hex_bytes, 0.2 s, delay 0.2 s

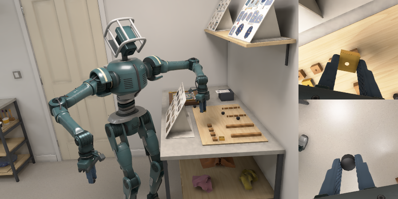R -339 679 914, 0 100 0, -26 0 -97, 23. L 302 630 1488, 0 100 -1, 64 1 77, 31. Base. Camera 770, -3 33 94, 99 11 0

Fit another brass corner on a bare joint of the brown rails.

800800800800800800DF5832AB972280D7F4352CFC800800800
